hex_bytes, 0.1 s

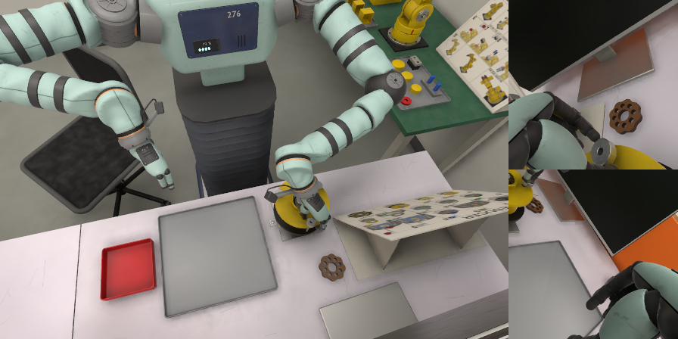R -208 586 314, 0 100 -1, 55 0 -83, 20, tips 13 17 104, 13 62 106, 6 37 62. L 153 693 247, -1 100 0, -77 -1 64, 17, tips 12 -19 104, 12 -61 105, 6 -37 62. Base. Camera 832, 0 86 50, 100 -1 0

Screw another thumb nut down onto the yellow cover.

800800800800800800BF18008008008008008008008008008068047FD8038006E8C7A800800800800800800800800800800800800
